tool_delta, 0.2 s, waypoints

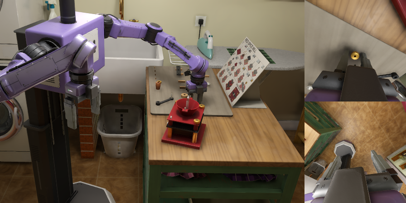R -182 542 883, 0 100 0, -53 0 -85, 94. L 250 819 1499, 0 100 0, -96 0 -29, 39. Base. Camera 851, 2 48 88, 100 -4 0

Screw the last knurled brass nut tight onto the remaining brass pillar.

R500500500 L500499506500500500500
